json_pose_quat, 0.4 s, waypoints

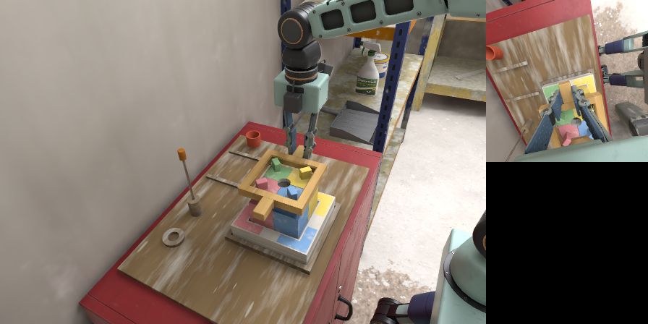R 441 -70 170, 0 1 -100, -100 0 0, 24. Base. Camera 201 521 669, 43 -64 -64, -86 -50 -9
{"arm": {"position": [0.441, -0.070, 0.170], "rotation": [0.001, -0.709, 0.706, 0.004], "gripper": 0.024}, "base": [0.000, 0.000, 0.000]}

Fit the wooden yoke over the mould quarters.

{"arm": {"position": [0.439, -0.071, 0.142], "rotation": [0.003, -0.709, 0.706, 0.005], "gripper": 0.012}}
